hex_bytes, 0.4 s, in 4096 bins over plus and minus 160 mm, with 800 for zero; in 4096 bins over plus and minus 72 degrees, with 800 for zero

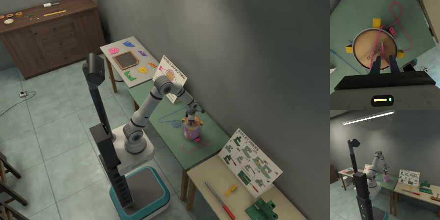R 180 1513 1181, 1 100 0, -4 0 -100, 24. Base. Camera 1718, -1 76 66, 100 2 0

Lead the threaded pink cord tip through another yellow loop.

7F880282C7FE7FD7FCCEA800800800
